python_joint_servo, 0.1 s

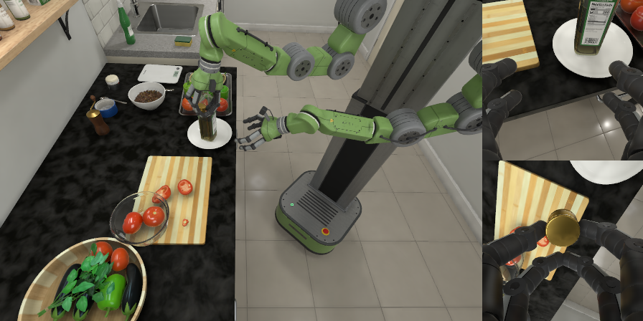R joints 23 8 79 36 56 -141 -125, 570 -401 261, 22 -7 -97, -90 38 -23, 25, tips 18 -20 146, 18 21 146, -18 5 146, -18 -5 146. L joints -48 -13 64 47 31 -51 83, 459 -308 142, 38 -74 -55, -89 -46 0, 89, tips 19 53 146, 18 -53 146, -18 -53 146, -18 53 146. Torso joints 777. Camera 940 115 791, -46 -41 -79, -70 71 4
right.servo_j([0.402, 0.145, 1.372, 0.620, 0.969, -2.453, -2.184])
right.gripper.move(0.025)
right.move_thumb(0.018, -0.020, 0.146)
right.move_index(0.018, 0.021, 0.146)
right.move_middle(-0.018, 0.005, 0.146)
right.move_ring(-0.018, -0.005, 0.146)
left.servo_j([-0.846, -0.223, 1.113, 0.829, 0.540, -0.890, 1.444])
left.gripper.move(0.089)
left.move_thumb(0.019, 0.053, 0.146)
left.move_index(0.018, -0.053, 0.146)
left.move_middle(-0.018, -0.053, 0.146)
left.move_ring(-0.018, 0.053, 0.146)
torso.move(0.777)

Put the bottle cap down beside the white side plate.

right.servo_j([0.361, 0.005, 1.312, 0.788, 0.872, -2.324, -2.274])
right.gripper.move(0.010)
right.move_thumb(0.018, -0.006, 0.141)
right.move_index(0.020, -0.001, 0.137)
right.move_middle(-0.018, -0.015, 0.135)
right.move_ring(-0.018, 0.015, 0.135)
left.servo_j([-0.731, -0.325, 1.217, 0.885, 0.648, -1.082, 1.418])
